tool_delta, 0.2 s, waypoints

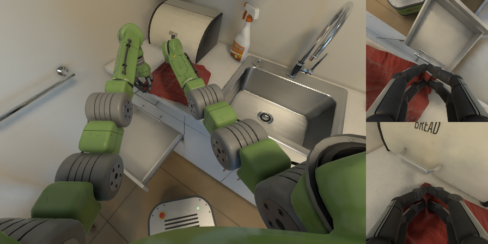R -52 530 779, -4 67 74, 100 0 5, 0, tips 19 -5 146, 18 6 147, -18 7 147, -18 -9 146. L -192 541 555, 0 100 0, -100 0 5, 0, tips 18 5 147, 18 -6 147, -18 -7 147, -18 8 147. Camera 1467, 0 84 54, 100 0 0

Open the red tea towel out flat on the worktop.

R500500501500501501505t500494500i500505499m500506500r500498500 L500500501500500500506t500506500i500496500m500494500r500504500
